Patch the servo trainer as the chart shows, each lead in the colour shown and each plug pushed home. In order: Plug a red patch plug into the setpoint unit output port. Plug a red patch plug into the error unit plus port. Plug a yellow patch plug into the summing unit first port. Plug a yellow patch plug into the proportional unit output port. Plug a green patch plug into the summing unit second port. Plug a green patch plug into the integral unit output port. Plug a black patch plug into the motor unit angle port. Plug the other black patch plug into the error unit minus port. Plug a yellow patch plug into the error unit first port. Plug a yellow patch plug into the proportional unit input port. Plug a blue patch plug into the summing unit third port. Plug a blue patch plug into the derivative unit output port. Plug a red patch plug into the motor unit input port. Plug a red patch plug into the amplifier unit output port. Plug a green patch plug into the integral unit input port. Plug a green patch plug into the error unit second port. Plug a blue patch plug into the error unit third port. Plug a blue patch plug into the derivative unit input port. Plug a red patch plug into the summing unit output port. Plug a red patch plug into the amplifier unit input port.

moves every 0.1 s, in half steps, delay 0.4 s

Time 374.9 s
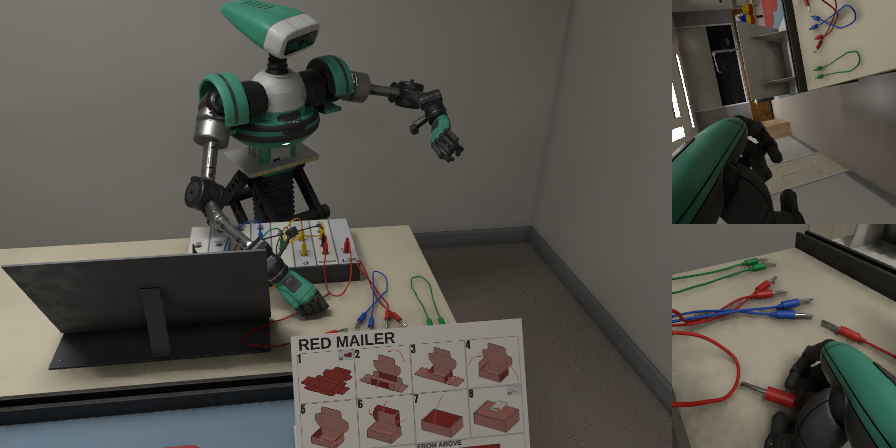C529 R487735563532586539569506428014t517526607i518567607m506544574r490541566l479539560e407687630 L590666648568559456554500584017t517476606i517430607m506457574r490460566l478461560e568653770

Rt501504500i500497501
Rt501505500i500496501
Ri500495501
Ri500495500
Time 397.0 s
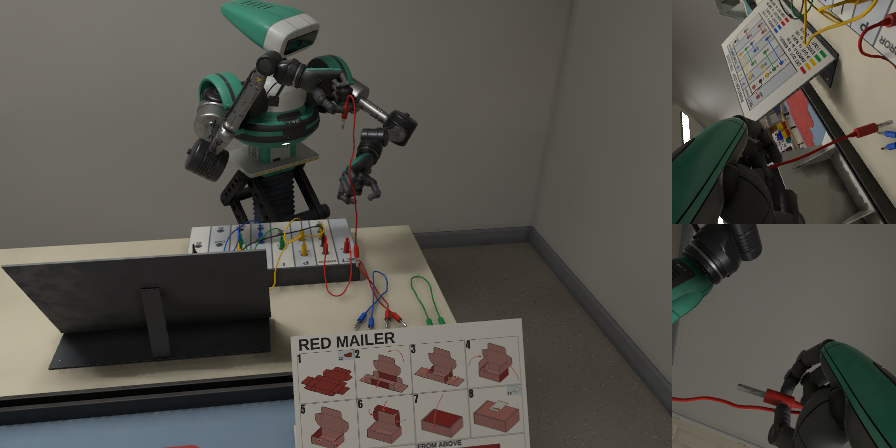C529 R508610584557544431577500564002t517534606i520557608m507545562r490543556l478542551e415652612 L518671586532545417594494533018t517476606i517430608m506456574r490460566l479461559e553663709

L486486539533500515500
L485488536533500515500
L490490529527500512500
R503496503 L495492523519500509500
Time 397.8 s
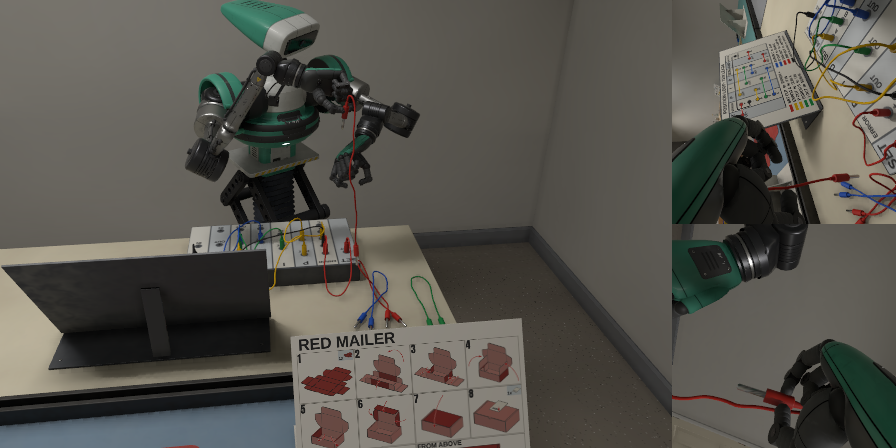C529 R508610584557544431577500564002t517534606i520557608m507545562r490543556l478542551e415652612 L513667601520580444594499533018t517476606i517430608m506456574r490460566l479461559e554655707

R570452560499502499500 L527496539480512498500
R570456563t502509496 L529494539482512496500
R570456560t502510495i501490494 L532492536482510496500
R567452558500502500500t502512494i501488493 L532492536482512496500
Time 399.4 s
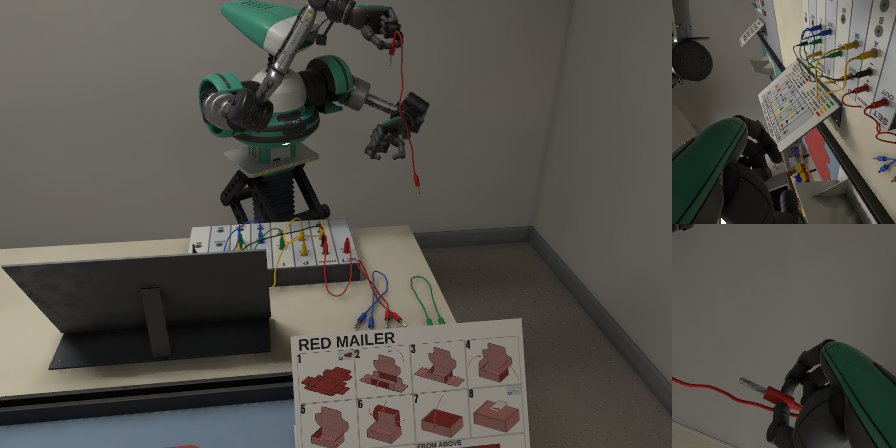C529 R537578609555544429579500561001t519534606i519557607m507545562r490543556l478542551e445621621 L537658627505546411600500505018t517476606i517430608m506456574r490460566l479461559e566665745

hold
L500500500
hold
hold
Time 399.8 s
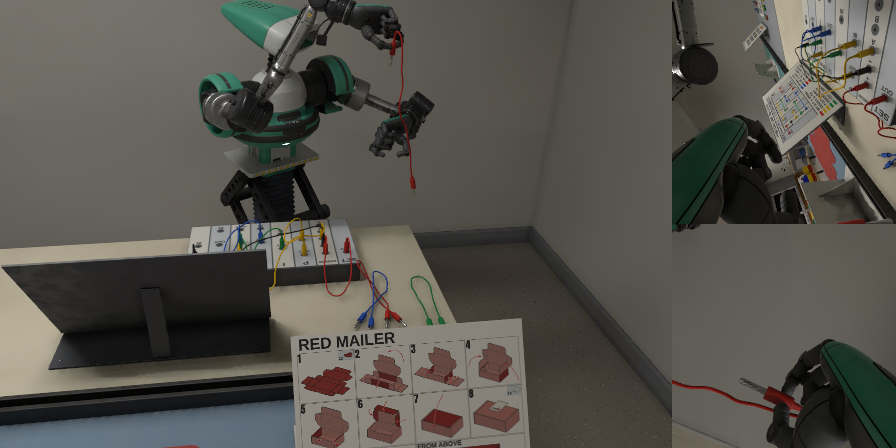C529 R537578608555544429579500561002t519534606i519557608m507545562r490543556l478542551e445621621 L539657628503544410600500504018t517476606i517430608m506456574r490460566l479461559e566666746

hold
hold
hold
hold
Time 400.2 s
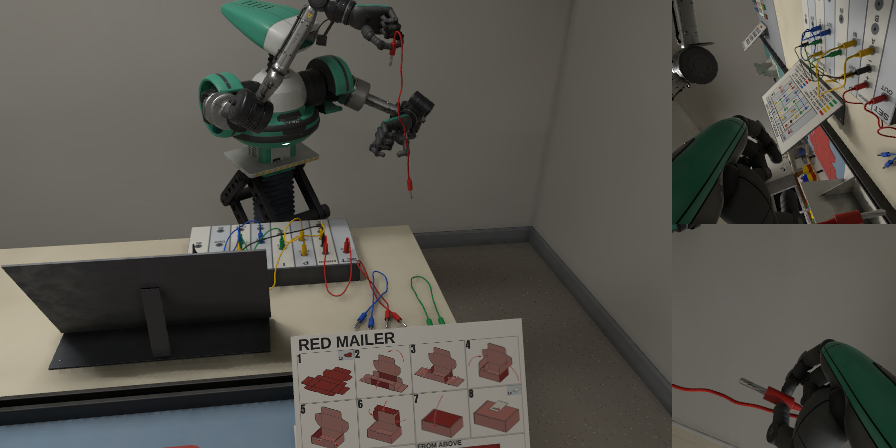C529 R537578609555544429579500561002t519534606i519557608m507545562r490543556l478542551e445621621 L539657628503544410600500504018t517476606i517430608m506456574r490460566l479461559e566666746

hold
hold
hold
hold
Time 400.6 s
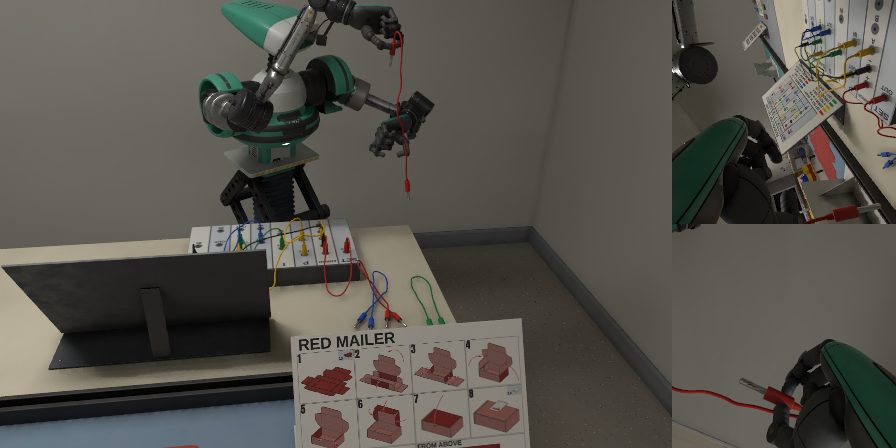C529 R537578608555544429579500561002t519534606i519557608m507545562r490543556l478542551e445621621 L539657628503544410600500504018t517476606i517430608m506456574r490460566l479461559e566666746

hold
hold
hold
hold
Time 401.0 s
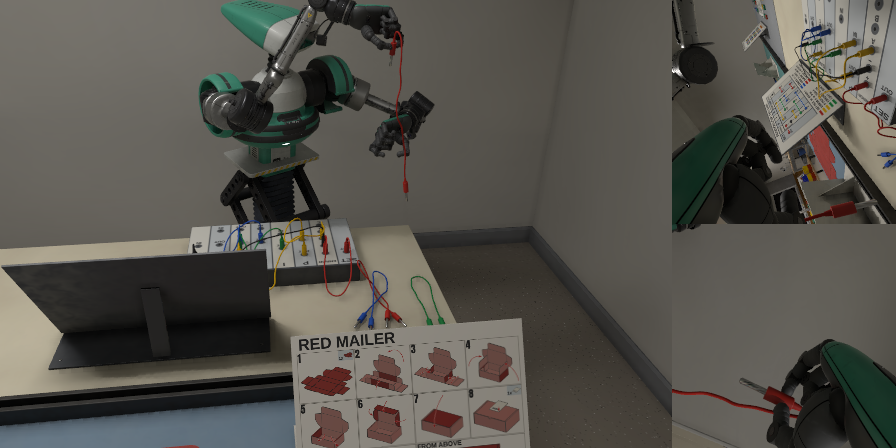C529 R537578608555544429579500561002t519534606i519557608m507545562r490543556l478542551e445621621 L539657628503544410600500504018t517476606i517430608m506456574r490460566l479461559e566666746

hold
hold
hold
hold
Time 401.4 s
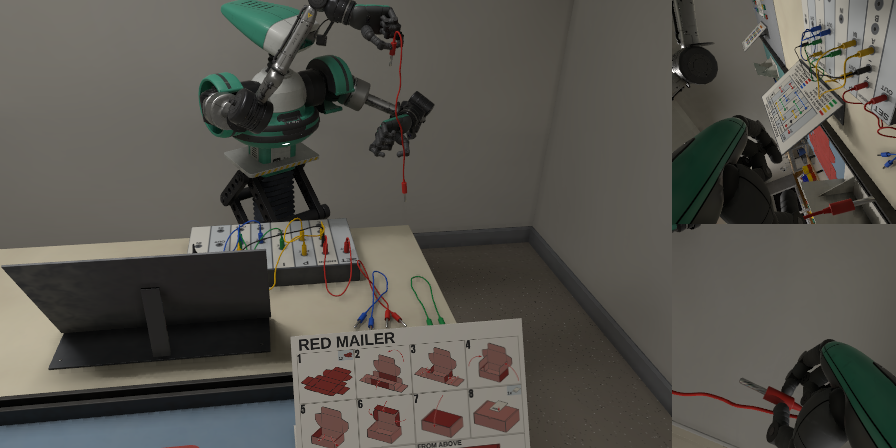C529 R537578608555544429579500561002t519534606i519557608m507545562r490543556l478542551e445621621 L539657628503544410600500504018t517476606i517430608m506456574r490460566l479461559e566666746

hold
hold
hold
hold
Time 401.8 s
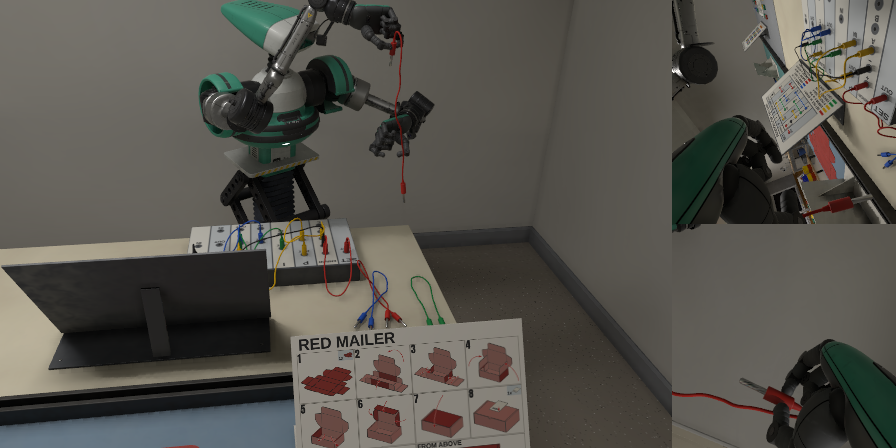C529 R537578608555544429579500561002t519534606i519557608m507545562r490543556l478542551e445621621 L539657628503544410600500504018t517476606i517430608m506456574r490460566l479461559e566666746

hold
hold
hold
Rt499507497i501492495
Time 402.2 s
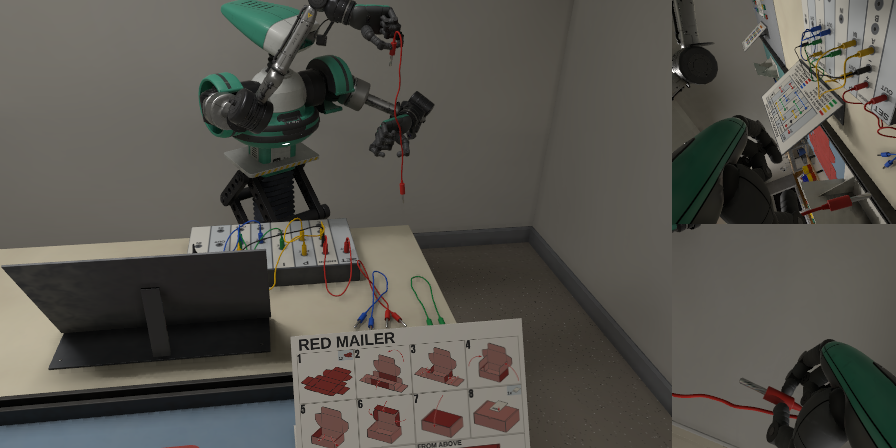C529 R537578608555544429579500561002t519534606i519557608m507545562r490543556l478542551e445621621 L539657628503544410600500504018t517476606i517430608m506456574r490460566l479461559e566666746

hold
hold
hold
hold
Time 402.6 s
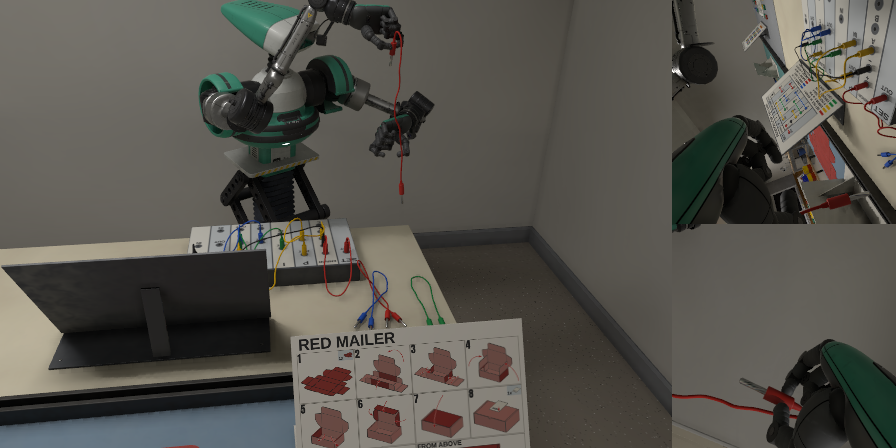C529 R537578608555544429579500561002t519534606i519557608m507545562r490543556l478542551e445621621 L539657628503544410600500504018t517476606i517430608m506456574r490460566l479461559e566666746

hold
hold
hold
hold
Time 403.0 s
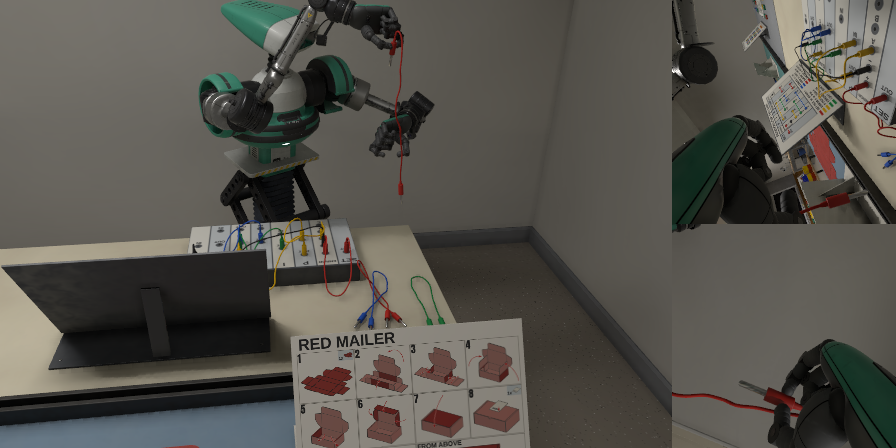C529 R537578608555544429579500561002t517534606i518557607m507545562r490543556l478542551e445621621 L539657628503544410600500504018t517476606i517430608m506456574r490460566l479461559e566666746

hold
Li500499500
L500500494500492497500t499506501i499494500
L498502487500486497500
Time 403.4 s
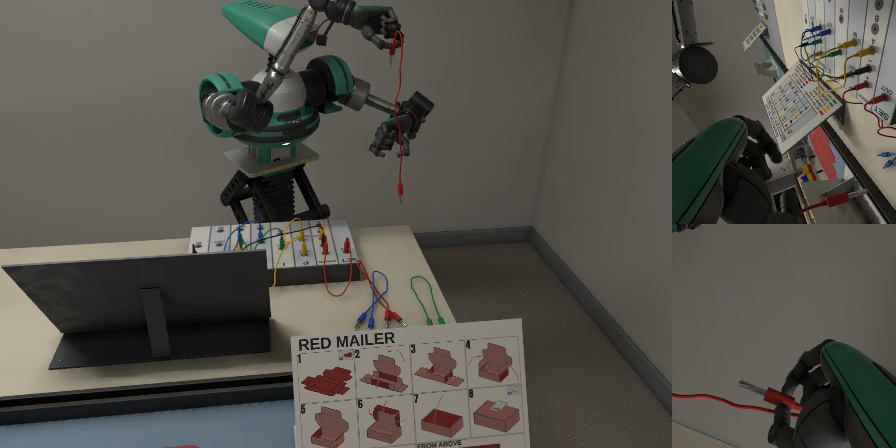C529 R537578608555544429579500561002t517534606i518557607m507545562r490543556l478542551e445621621 L539657628503544410600500504018t517476606i517430608m506456574r490460566l479461559e566666746

L497504480501478496500t499505500
L496504475500470494500
L496502472498466493500
L498504470500466494500
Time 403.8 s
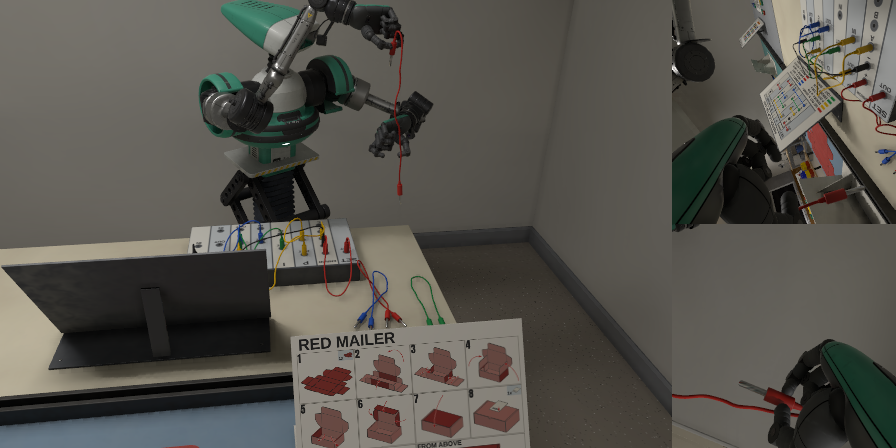C529 R537578609555544429579500561002t517534606i518557607m507545562r490543556l478542551e445621621 L539657627509544411600499509025t517481607i516425608m506456574r490460566l479461559e566665746

L496504469500466494500
L495504470500468494500
L496504469500466492500
L498504470500466492500
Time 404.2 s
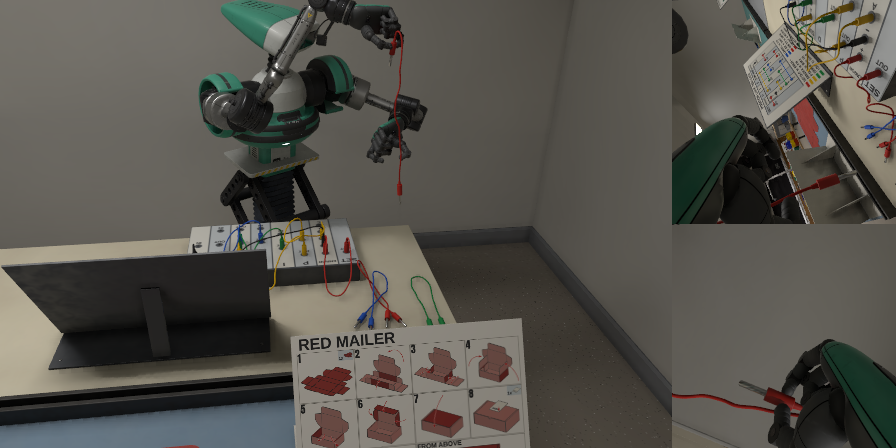C529 R537578608555544429579500561002t517534606i518557607m507545562r490543556l478542551e445621621 L540658622528543414596495528027t516483606i516424608m506456574r490460566l479461559e567664744

L498502476500472494500
L497502483500480497500
L500500492
L500500497499496499500
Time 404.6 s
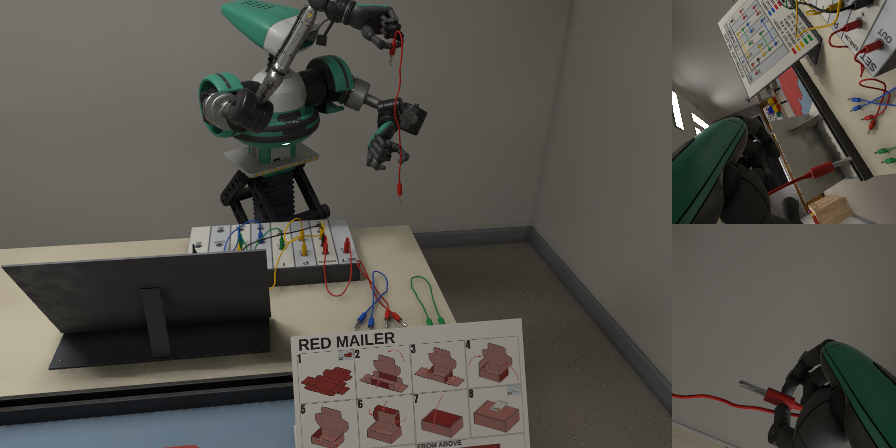C529 R537578609555544429579500561002t517534606i518557607m507545562r490543556l478542551e445621621 L540659615550542424586490550028t516483606i516424608m506456574r490460566l479461559e565664736

hold
L499500501
hold
hold
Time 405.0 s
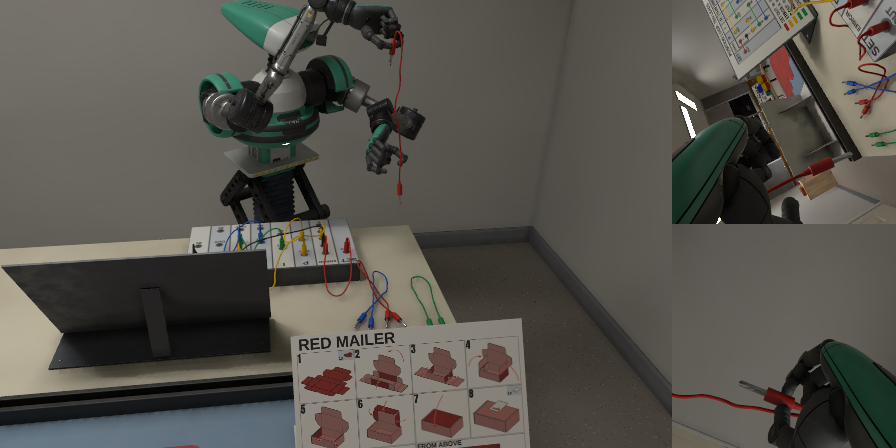C529 R537578608555544429579500561002t517534606i518557607m507545562r490543556l478542551e445621621 L540659612559541430579489560028t516483606i516424608m506456574r490460566l479461559e563666730

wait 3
L501506496501500501500t500497500i500501500
L504514490t500495499i501505498m500500499r500500499
L505524483503500503500t500499500i500502500m501500500r500500501
L508532480503500503500t500498500i500503499r500499500
L511536480503500503500t501492499i501508498m500500498r500499498l500500498
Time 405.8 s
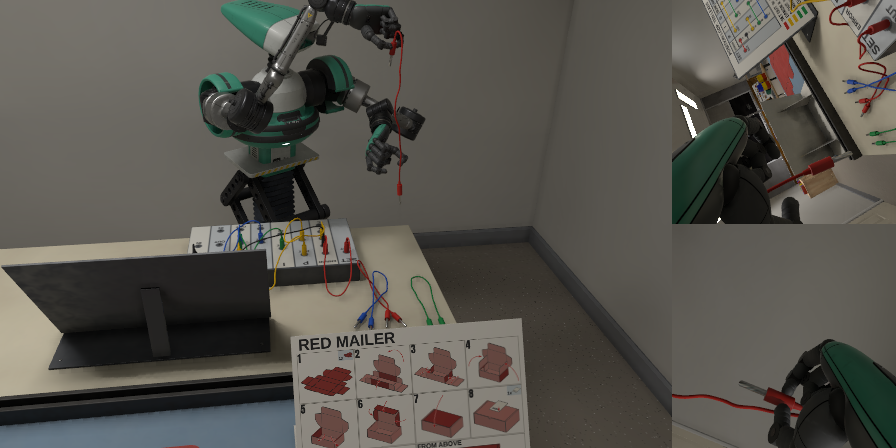C529 R537578608555544429579500561002t517534606i518557607m507545562r490543556l478542551e445621621 L540659613559540430579489560028t516483606i516424608m506456574r490460566l479461559e563666730

L511534480503500503500t500501500i500501500m499500500r500501500l500500501
L508528483503500503500t501496499i501504499m500500499r500500499l500500499
L505520489t500503501i499496502m500500502r500500501l500500501
L503510494m500500501
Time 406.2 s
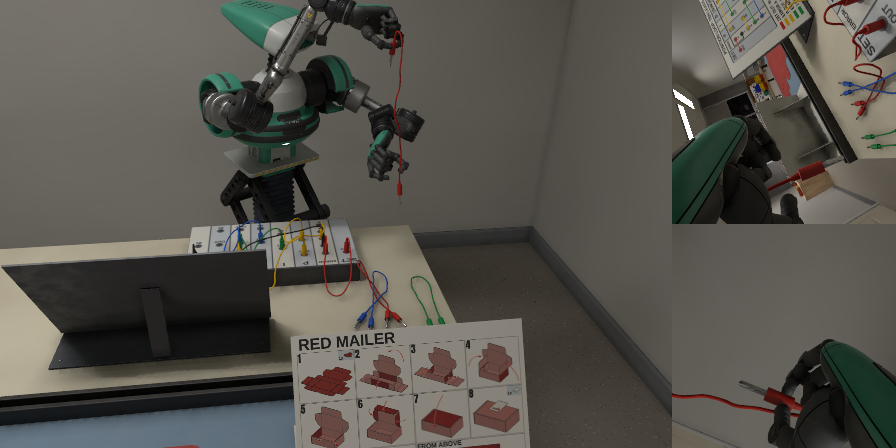C529 R537578608555544429579500561002t517534606i518557607m507545562r490543556l478542551e445621621 L541664609559543431579489560023t516480606i517427607m507456574r490460566l479461559e562667728

hold
L500498500i500499500
hold
Lt501497500i501503500
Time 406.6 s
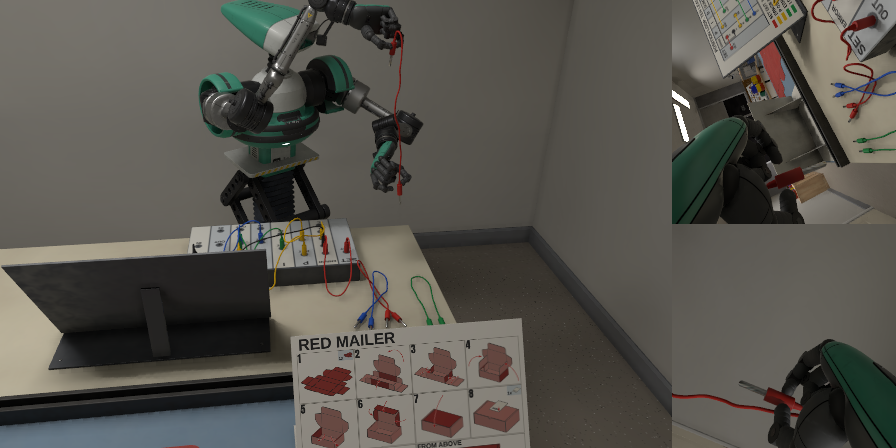C529 R537578608555544429579500561002t517534606i518557607m507545562r490543556l478542551e445621621 L543671606558545432579489560017t517476606i517431607m506456573r490460565l478461559e561669727

Rt500506497i501493496 L504496496t501495500i501505500
L510496493
Rt500505498i501494497 L510496493i500505500
L504496496t500498500i500505500
Li500505500
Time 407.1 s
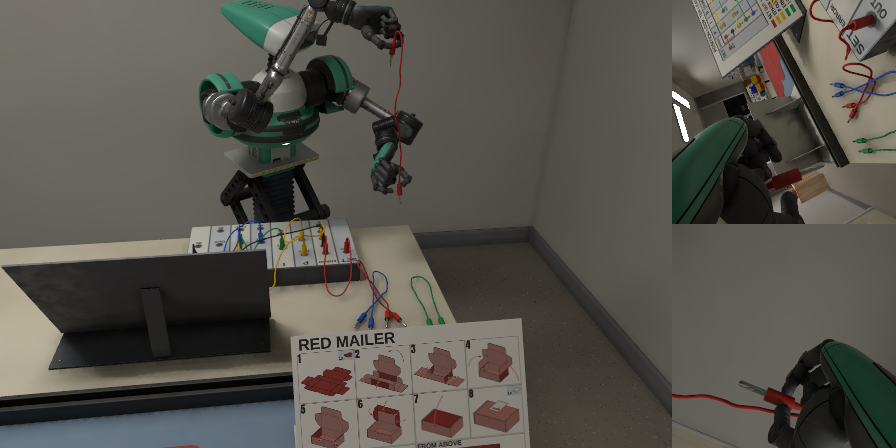C529 R537578608555544429579500561002t517534606i518557607m507545562r490543556l478542551e445621621 L544671605558545432579489560019t517477607i517430608m506456574r490460566l478461559e560669727

Lt500497500i501505500
Lt500497500i501505500
L500500500t500496500i500505500
Lt500496500i500505500
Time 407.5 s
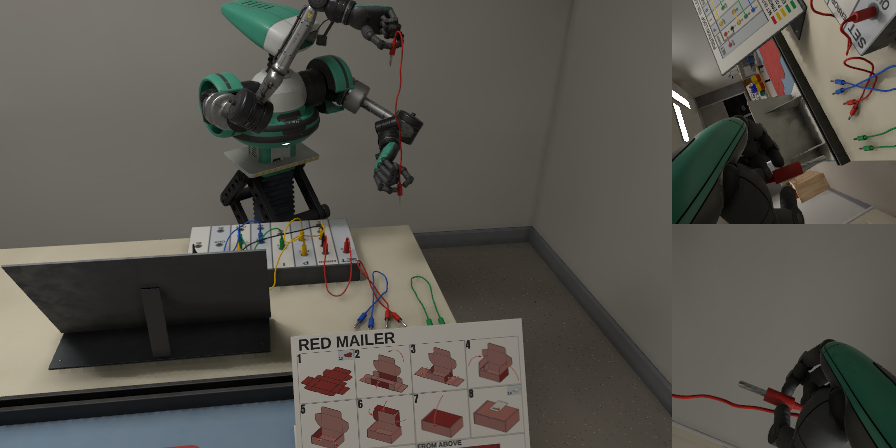C529 R537578608555544429579500561002t517534607i518557608m507545562r490543556l478542551e445621621 L545670604558545432579489560011t517472607i518436608m506456574r490460566l478461559e560668726

Lt500496500i500505500
Lt501499498i501502498
Lt501495496i501506495m500500498r500500498l501500498
Lt501491494i502510493m500500497r500500497
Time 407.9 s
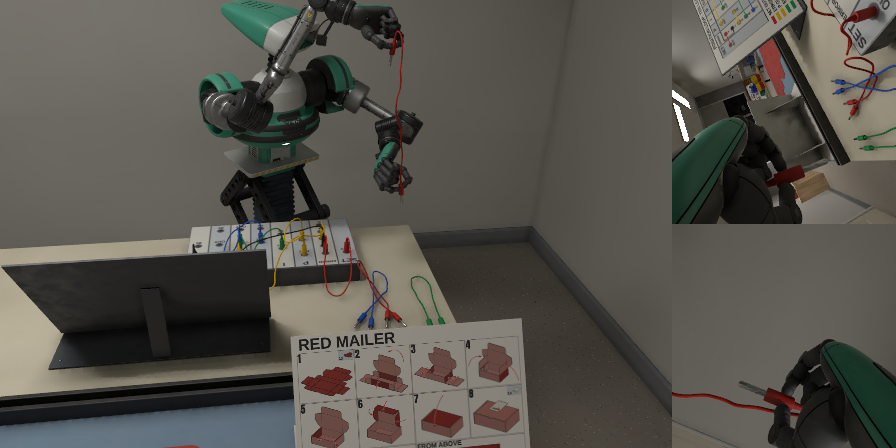C529 R537578608555544429579500561002t517534607i518557608m507545562r490543556l478542551e445621621 L545670604558545432579489560005t517469607i518442608m506456574r490460566l478461559e560668726

R497502497 Lt501490495m500500497r500500497l501499497
R487514490 Lt501490496i502511495m500500497r500500497
R475530479 Lm500500497r500500497l501500498
R462552467500498500500 L503500506t501490495i502512494m500500497r500500497l500500498
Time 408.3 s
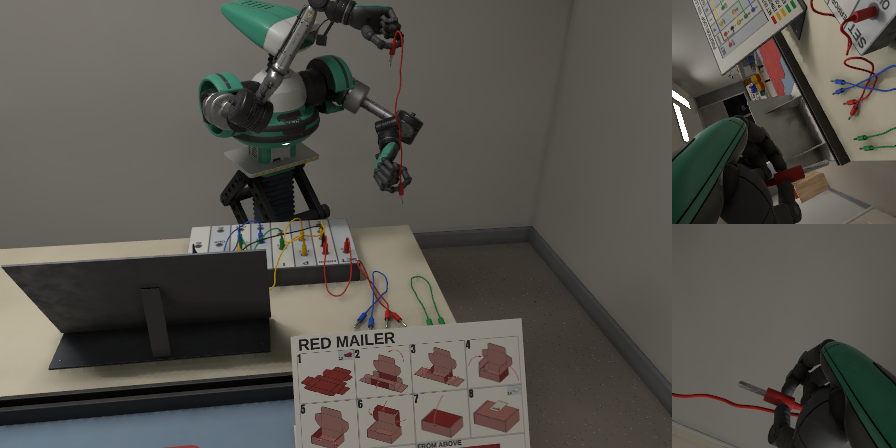C529 R537578608555544429579500561002t517534607i518557608m507545562r490543556l478542551e445621621 L545670604558545432579489560002t518467606i519443607m506456573r490460565l479461558e560668726

R454570459 L505500513499500501500m500500497r500500497l500500498
R454584459500496500500 L509502520
R459588464t501506497i502493496 L513502526499502501500m500500497r500499497l500499498e514492529
R467592468501496501500t501508496i502492495 L518500528
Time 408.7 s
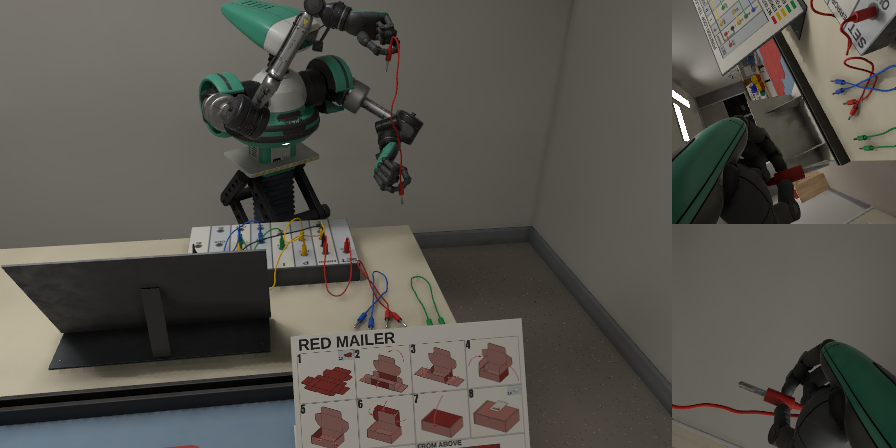C529 R534582606555544429579500561002t517534607i518557608m507545562r490543556l478542551e443625619 L545670604558545432579489560001t518466606i518444608m506456569r490460561l479460555e560668726

R471594473t501509496i502491495 L519500526499502501500m500500497l500499498
R474596475501498501500t501510495i501490494 L521502525
R478598479500498500500t501509496i501491495 L522500523499502501500m500499498r499499499l500499499
R484600485500498500500t501510495i501490494 L522498523
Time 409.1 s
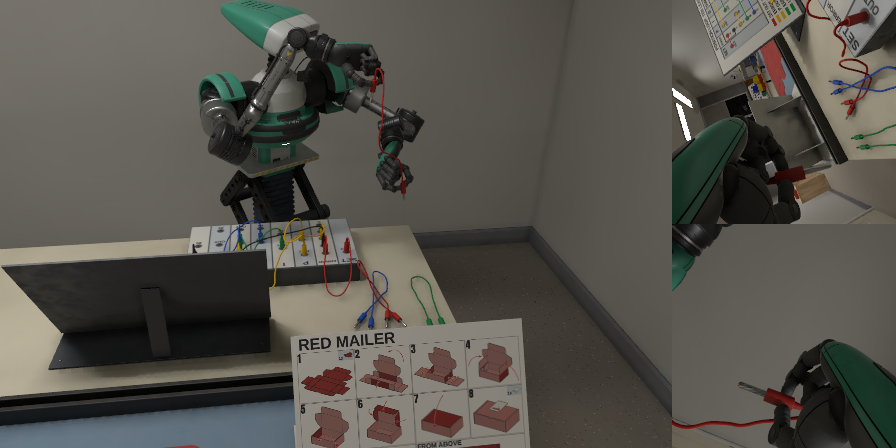C529 R525600597557543430578500563002t517534606i519557608m507545562r490543556l478542551e431641614 L547671608557545431580491560002t518466606i520444608m506456565r490459558l479459553e562668731

R487602488500498500500t501509496i502491495 L523498522499502501500
R491602492t501507497i502492496 L523498522497502503500
R494602495501496501500t501504498i501495497 L522500523497502503500
R498602496 L522498523497504503500
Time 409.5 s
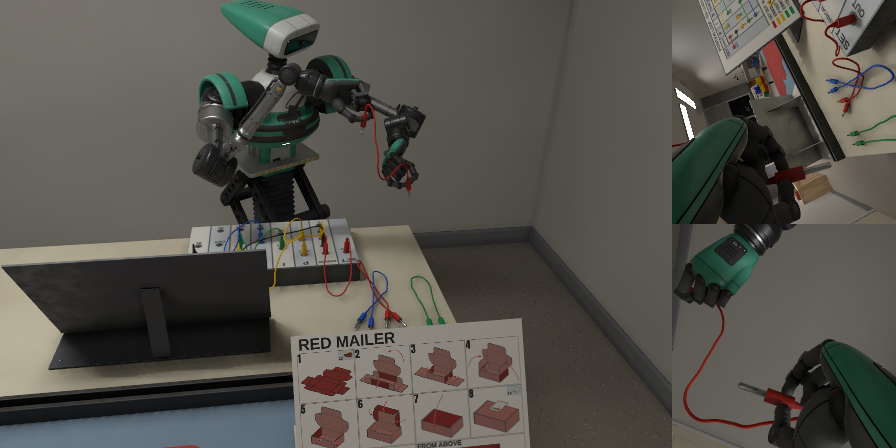C529 R519624592558543431577500564002t517534606i519557607m507545562r490543556l478542551e417660614 L552671614556545430581492559002t518466606i520444608m506455562r490458556l478458551e565666739

R500604497 L520498522497504503500
R503604500500498500500 L516498518497504503500
R504598504 L509498514496506504500
R504580504 L502498507496506504500
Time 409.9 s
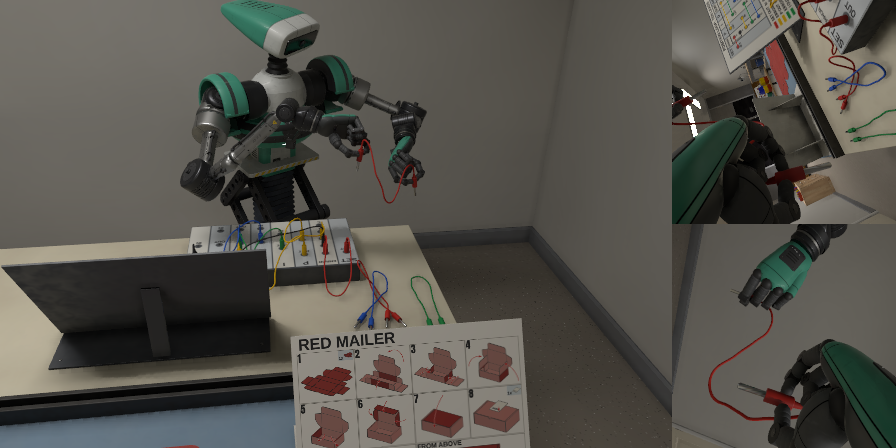C529 R518646591559544432575500566002t518534606i519557607m507545562r490543556l478542551e407671619 L557671619553544428582495557002t518466606i520443608m506455562r490458556l478458551e567665746

R503558503 L496500499497504503500
R501532501
hold
hold
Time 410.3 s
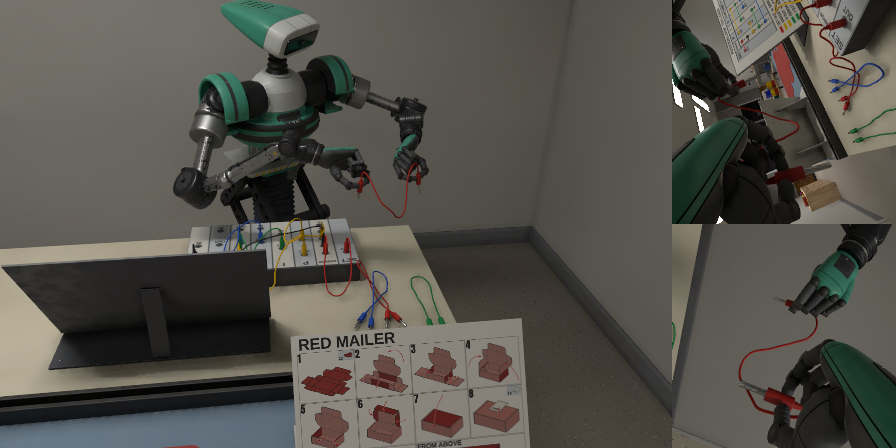C529 R519665591560544433574500567002t518534606i518557607m507545562r490543556l478542551e402678624 L559670622550544425584498554002t518466606i520444608m506455562r490458556l478458551e567664750

hold
hold
hold
B496497494
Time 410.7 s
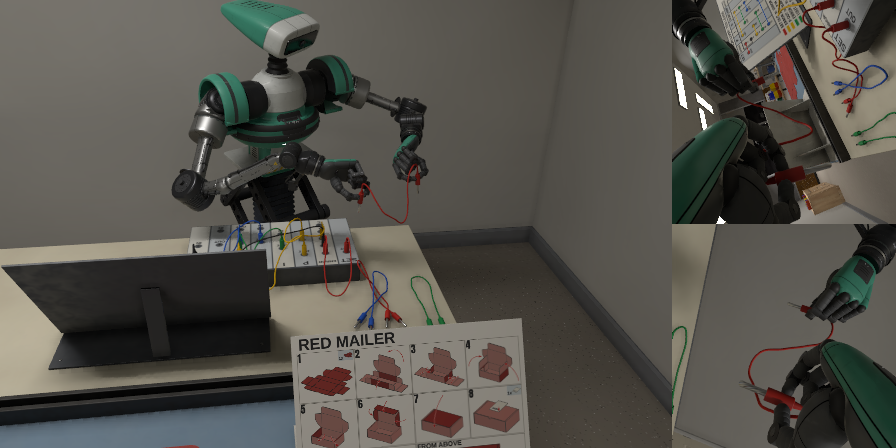C529 R519671591560544433574500567002t518534606i518557607m507545562r490543556l478542551e400681626 L558670621548544424584499553002t518466606i520444608m506455562r490458556l478458551e567664751

L500498500499500501500 B488493485
B480487474
Lt503490495r500499499 B472483464
B465479455
B459476447
B455473441
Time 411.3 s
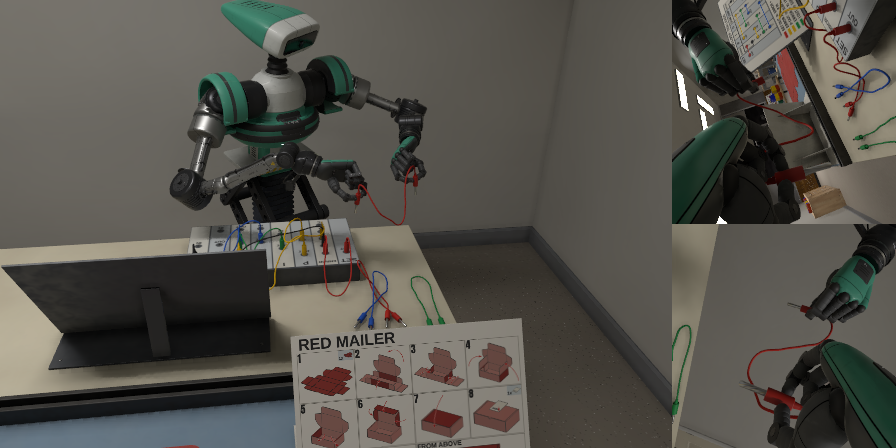C529 R515671590558544432576501565002t518534606i518557607m507545562r490543556l478542551e396681628 L555671620546544423586500552002t518466606i520444608m506455562r490458556l478458551e565664749

L497498503 B452471437
B450470436
B450471436
B451472438
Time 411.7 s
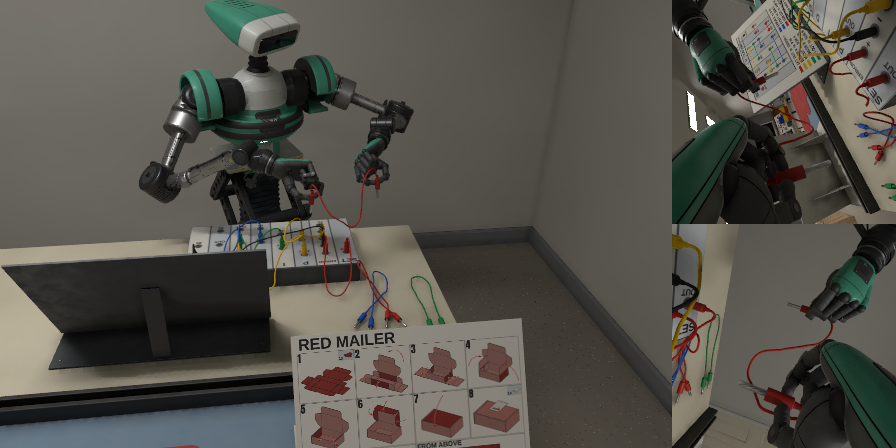C529 R475671590548544424585500553002t518534606i518557607m507545562r490543556l478542551e359681647 L519671613534544417592500538002t519467607i520444609m506455562r490457556l478458551e547664738

B455473442
B460476448
B466480456
B473483465
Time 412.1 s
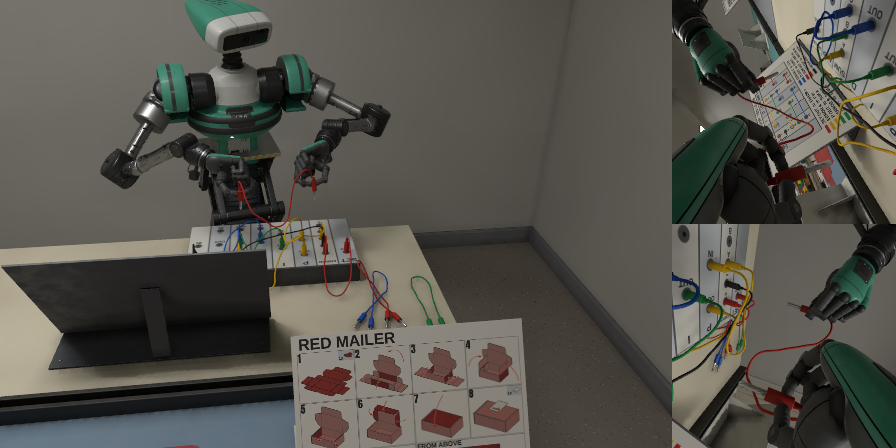C529 R433671596535544417592500539002t518534606i518557607m507545562r490543556l478542551e332681668 L480670612521543412597500523002t519466607i520444608m506455562r490457556l478458551e531664731

B482488475
B490494486
hold
hold
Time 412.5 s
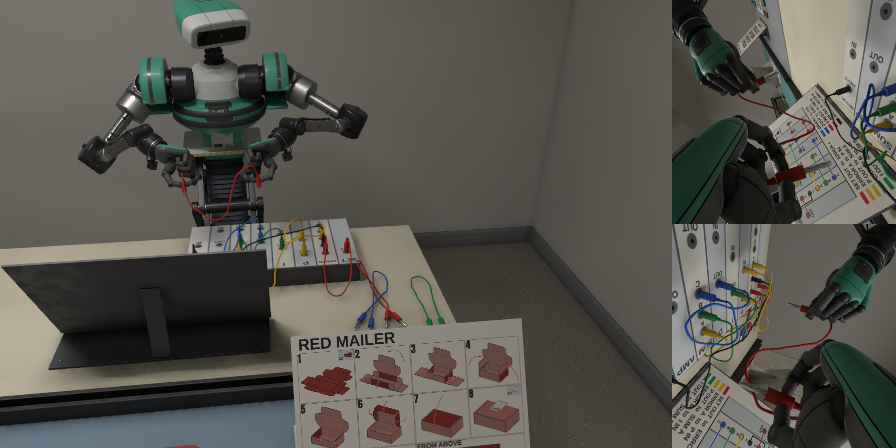C529 R394670609522544413597500524002t518534606i518557607m507545562r490543556l478542551e307681695 L443670617507543410600500508002t519466606i520444608m506455562r490457556l478458551e513664726

hold
hold
hold
hold
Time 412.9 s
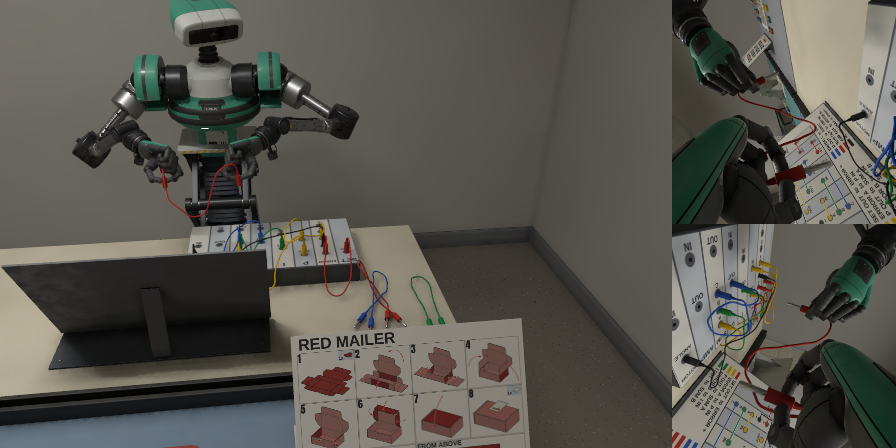C529 R383670614517544412598500519002t518534606i518557607m507545562r490543556l478542551e299681704 L432670619502543410600500503002t519466606i520444608m506455562r490457556l478458551e507664725

hold
Li501512492
hold
hold
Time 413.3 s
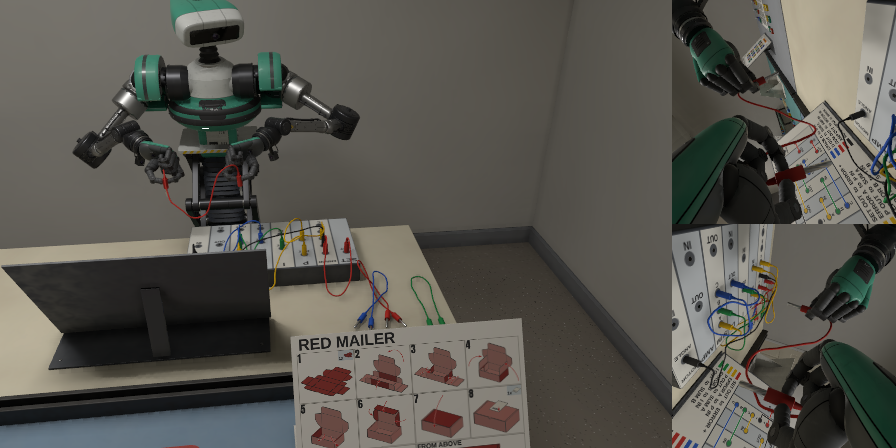C529 R384670613517544412598500519002t518534606i518557607m507545562r490543556l478542551e299681704 L433670619502543410600500503002t519466606i520444608m506455562r490457556l478458551e507664725

hold
hold
hold
hold
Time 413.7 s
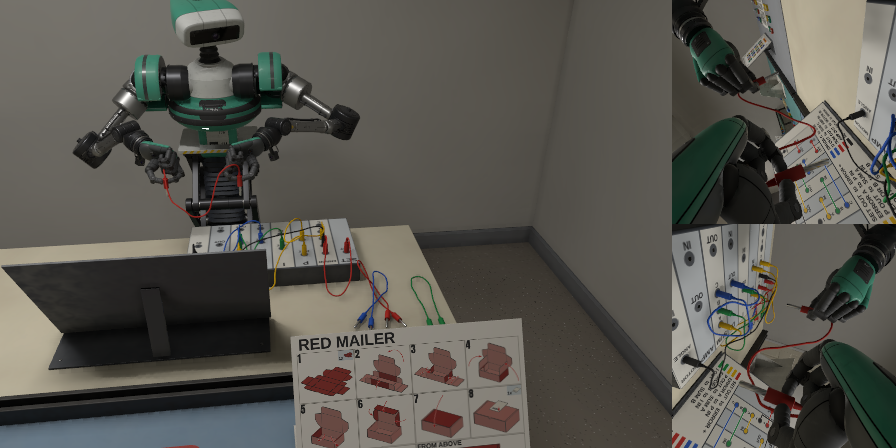C529 R384671613517544412598500519002t518534606i518557607m507545562r490543556l478542551e300681704 L433670619502543410600500503002t519466606i518444608m506455562r490457556l478458551e507664725

R493506496503498500500 L487506496
R484514491507498501500 L470516491501498499500
R474526484511496503500 L456530486500496497500
R471534481513494504500 L449542482500494497500
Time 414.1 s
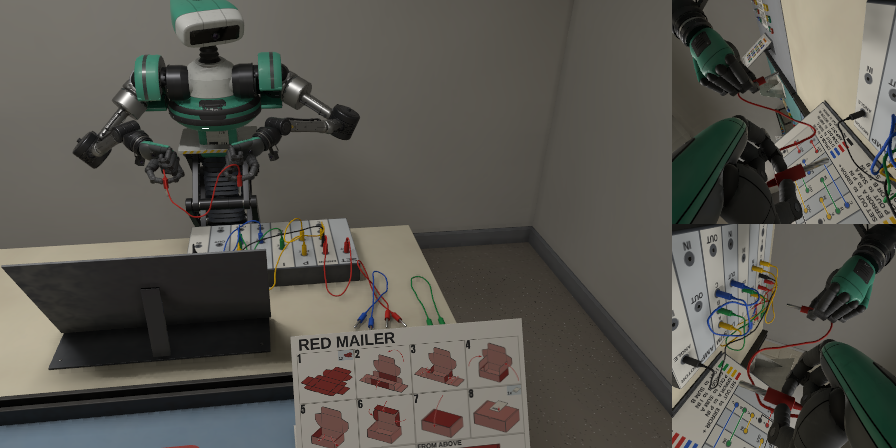C529 R384671613517544412598500519002t518534606i518557607m507545562r490543556l478542551e300681704 L433670619502543410600500503002t519466606i518444608m506455562r490457556l478458551e507664725

R471542481513494504500 L450554483501494499500
R476546485514494502500 L457562487501494499500
R480548489514494502500 L467568491500494497500
R486548492513494504500 L476570494500494497500t500490495
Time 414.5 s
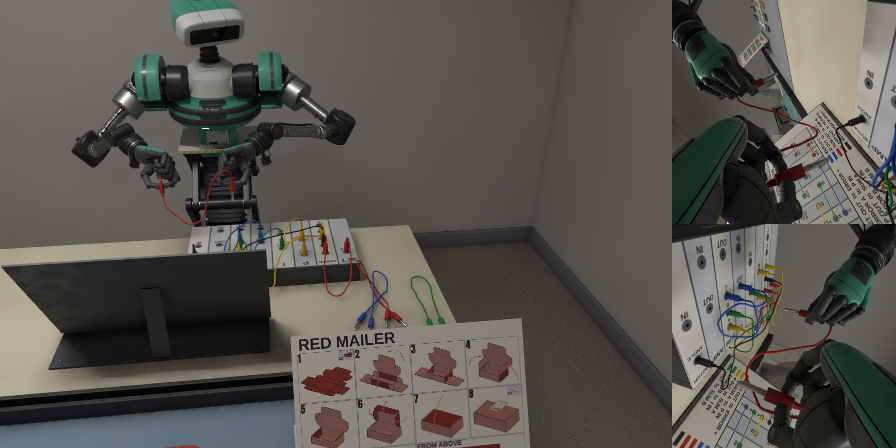C529 R380675611519549415598500522002t518534606i518557607m507545562r490543556l478542551e299680704 L427675617504544410600499504002t519466606i518444608m506455562r490457556l478458551e503667722

R490550493513496504500 L483574495
R493550493513496504500 L489572497499496499500
R496542496511496503500 L493560499499496499500
R499528499507498501500 L497544500
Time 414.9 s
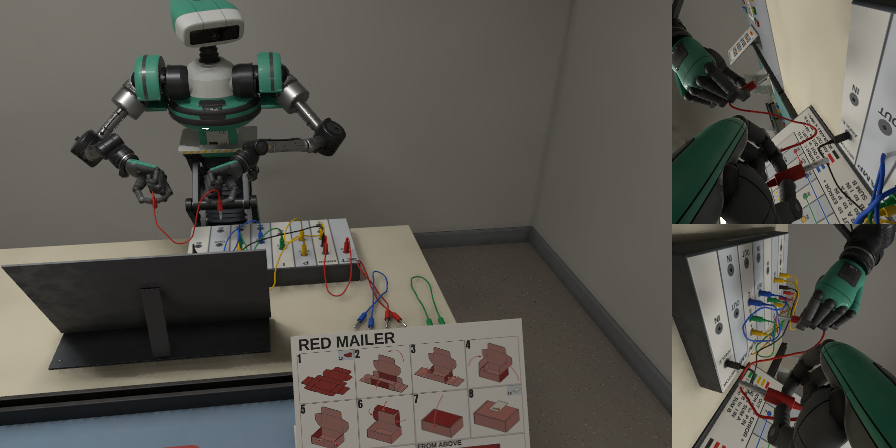C529 R375685608521558421597500526002t518534606i518557607m507545562r490543556l478542551e298679703 L418689613509544411600497509002t519466606i519444608m506455562r490457556l478458551e495675718

R500514500504498501500 L500522500
L499506501501500499500
R500500500
L500498500
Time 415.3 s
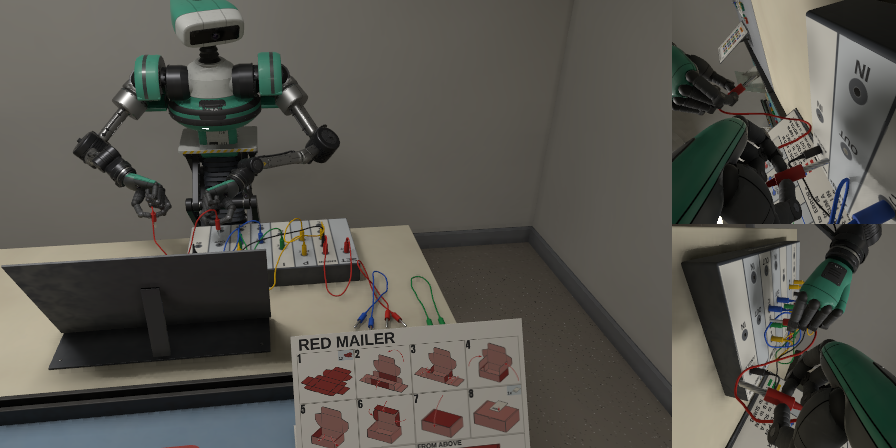C529 R374696607522565427596500529002t518534606i518557607m507545562r490543556l478542551e301681703 L416703613512544411599496512002t519466606i519444608m506455562r490457556l478458551e489683720

L500500500
L500506500499500501500
L499510501497500503500
L500512500
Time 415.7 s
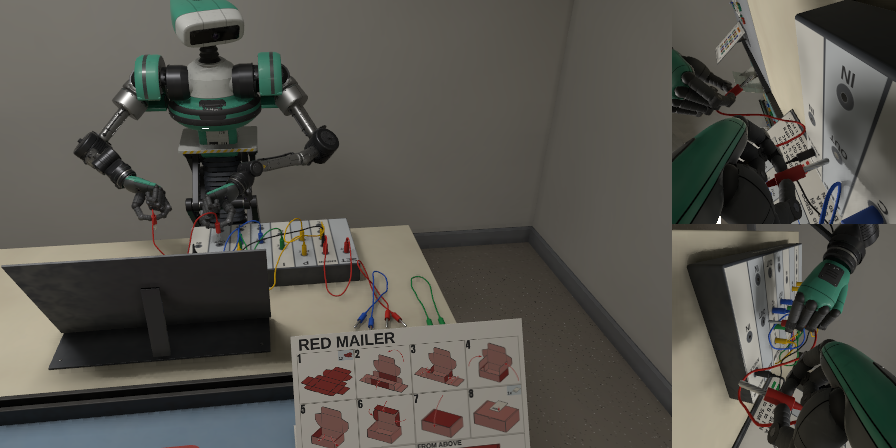C529 R374696607522566428596500530002t518534606i518557607m507545562r490543556l478542551e301681702 L416704613512545411599496512002t519466606i519444608m506455562r490457556l478458551e489683720

L500510500499498501500
L500512500
Rt499504498 L500512500
hold
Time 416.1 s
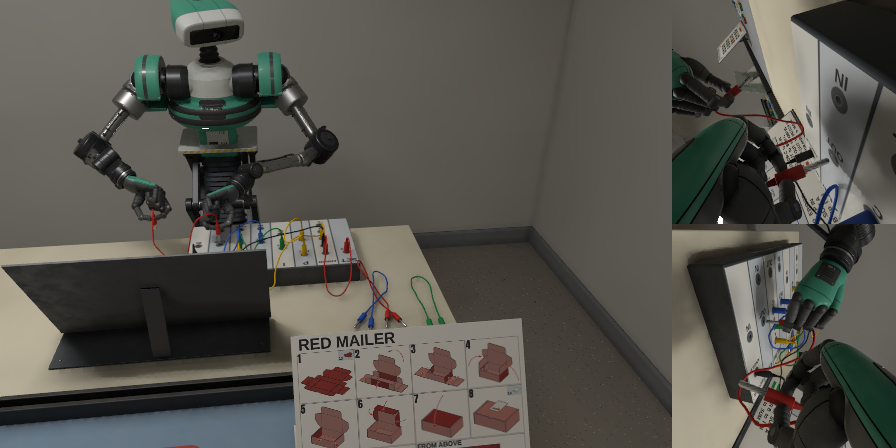C529 R374696607522566428596500530002t518534606i518557607m507545562r490543556l478542551e301681702 L416706613512544411599497512002t519466606i519444608m506455562r490457556l478458551e489684721

hold
hold
L500502500506500500500t500486492i503516488
L500506500510500501500t500485492i504517488
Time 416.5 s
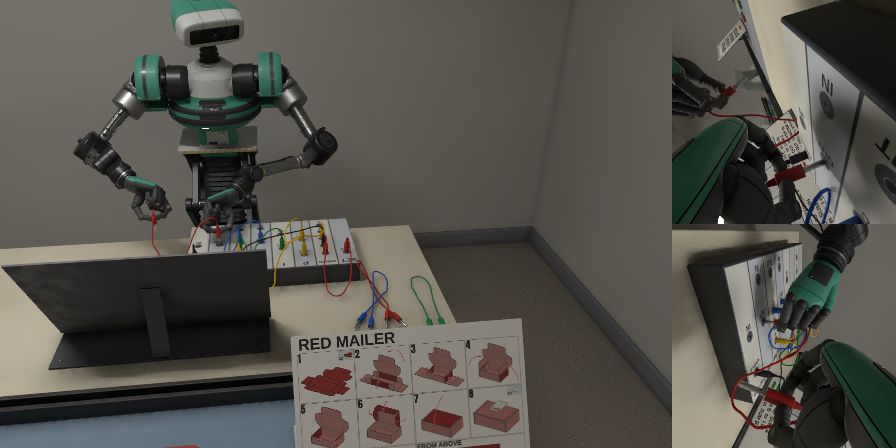C529 R374696607522566428596500530002t517534606i518557607m507545562r490543556l478542551e301681702 L416708613512544411599498513002t519466606i519444608m506455562r490457556l478458551e488685721

L500510500509500503500i504517487
L501514501
L501514501
L501516501
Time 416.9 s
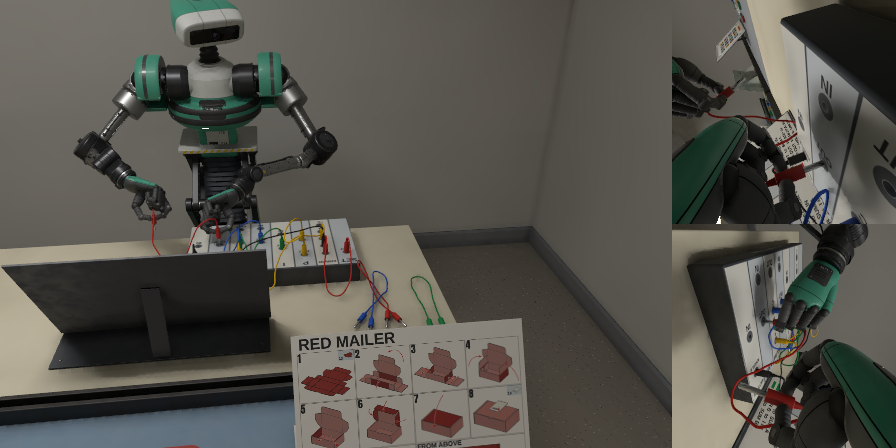C529 R374696607522566428596500530002t517534606i518557607m507545562r490543556l478542551e301681702 L416709613512546412599497512002t519466606i519444608m506455562r490457556l478458551e488685721

L501520501
L501520501
L501522501t502482490i504518489
L501526501501500499500
